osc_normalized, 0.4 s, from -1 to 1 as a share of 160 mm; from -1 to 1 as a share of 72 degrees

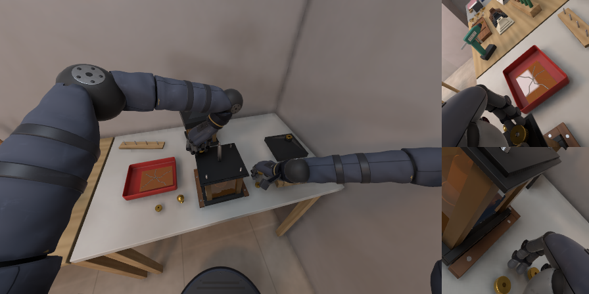R 479 -163 40, 0 0 -100, 89 45 0, 37, tips 14 21 125, 23 72 126, 6 73 125, -10 41 65, -21 39 59. L 531 76 178, 0 0 -100, 22 -98 0, 20, tips 15 -29 124, 24 -65 125, 6 -65 125, -10 -40 66, -22 -39 59. Base. Head 0 45. Camera 132 -1 590, 71 0 -71, 0 -100 0

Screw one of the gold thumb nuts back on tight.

[0.000, 0.000, 0.000, 0.000, 0.000, 0.000, 0.24, 0.000, 0.000, 0.000, 0.000, 0.000, 0.000, 0.000, 0.000, 0.000, 0.000, 0.000, 0.000, 0.000, 0.000, 0.000, -0.002, -0.002, 0.001, 0.000, 0.000, -0.087, 0.96, 0.010, -0.102, -0.043, -0.009, 0.055, -0.019, -0.006, 0.054, -0.024, 0.000, 0.001, -0.030, 0.004, 0.000, -0.015, 0.000, 0.000, 0.000, 0.000, 0.000]
